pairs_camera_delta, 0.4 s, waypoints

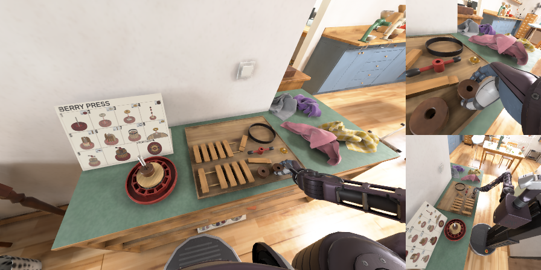R 345 152 609, -34 32 88, 72 -51 47, 42, tips 13 10 104, 20 66 105, 5 64 105, -8 34 53, -18 33 48. Base. Camera 1382, 0 -68 -73

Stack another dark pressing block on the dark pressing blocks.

position x=+0 y=-22 z=-24 grip=-15 thumb thumb_x=+1 thumb_y=+19 thumb_z=-3 index index_x=-1 index_y=-9 index_z=-1 middle middle_x=+0 middle_y=-11 middle_z=-3 ring ring_x=+0 ring_y=+0 ring_z=-3 little little_x=+0 little_y=+0 little_z=-3 | base forward=+0 left=+0 turn_left=+0.0
